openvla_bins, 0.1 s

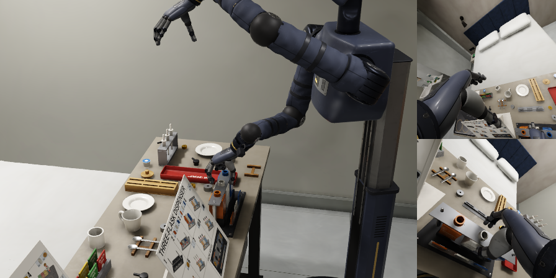R 48 153 2022, 2 90 44, -98 -8 20, 55, tips 15 11 125, 24 82 125, 7 82 125, -10 40 63, -21 39 59. L -106 -326 1791, 2 89 45, 99 -8 11, 96, tips 15 12 123, 21 -106 124, 4 -106 125, -13 -107 122, -28 -104 102. Base. Camera 1183, -2 -89 -45

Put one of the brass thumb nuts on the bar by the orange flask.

128 119 123 128 128 128 149 128 128 128 128 128 128 128 128 128 128 128 128 128 128 128 128 128 128 128 128 128 255 128 128 128 128 128 128 128 128 128 128 128 128 128 128 128 128 128 128
